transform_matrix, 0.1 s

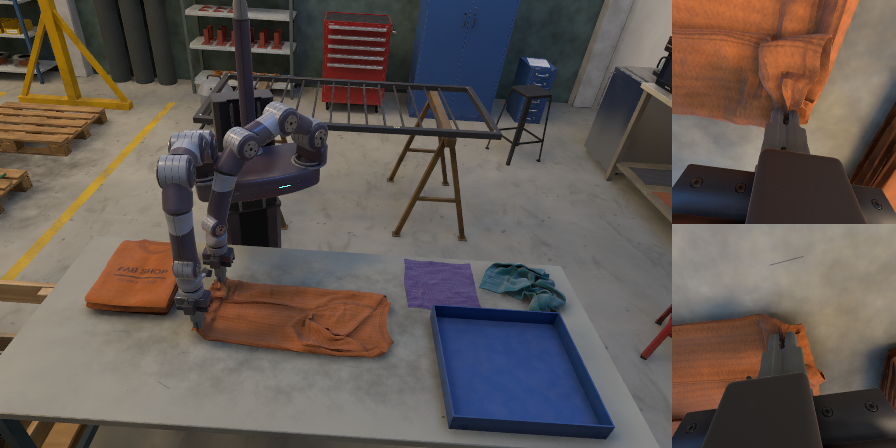R 427 -292 874, 2 2 -100, -45 -89 -2, 4. L 245 -192 873, 0 0 -100, -46 -89 0, 4. Base. Camera 1447 -291 1952, -75 32 -58, 36 93 5
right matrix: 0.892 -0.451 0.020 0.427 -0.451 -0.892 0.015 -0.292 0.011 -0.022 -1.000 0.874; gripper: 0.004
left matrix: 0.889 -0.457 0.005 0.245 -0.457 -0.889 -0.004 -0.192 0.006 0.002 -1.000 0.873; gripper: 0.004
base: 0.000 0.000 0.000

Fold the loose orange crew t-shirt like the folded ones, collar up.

right matrix: 0.892 -0.450 0.036 0.440 -0.452 -0.891 0.047 -0.267 0.011 -0.059 -0.998 0.893; gripper: 0.000
left matrix: 0.890 -0.457 0.004 0.257 -0.457 -0.890 0.001 -0.166 0.003 -0.003 -1.000 0.892; gripper: 0.006
